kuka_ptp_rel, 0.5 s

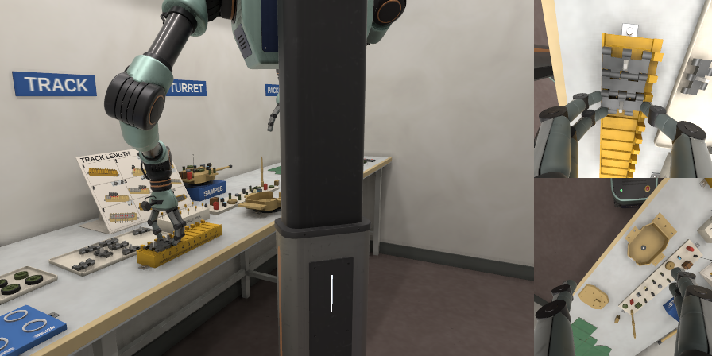R joints 43 -14 68 -11 -111 -85, 607 -126 338, 0 0 -100, 0 100 0, 126, tips 0 -75 146, 12 74 147, -12 74 147. L joints -36 28 102 28 -65 -126, 203 362 56, -1 -5 -100, 66 75 -4, 47, tips 0 32 145, 12 -36 147, -12 -28 147. Torso joints 945. Base. Camera -902 309 441, 96 -22 -20, -23 -97 -3

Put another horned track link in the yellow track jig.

R: PTP_REL {A1 0.03, A2 -0.01, A3 -0.07, A4 -0.01, A5 0.03, A6 0.02}
L: GRIP(63.2)
L: SET_thumb({thumb_x 0.0, thumb_y 11.0, thumb_z 0.9})
L: SET_index({index_x 0.0, index_y -10.9, index_z 0.7})
L: SET_middle({middle_x 0.0, middle_y -12.5, middle_z 0.2})
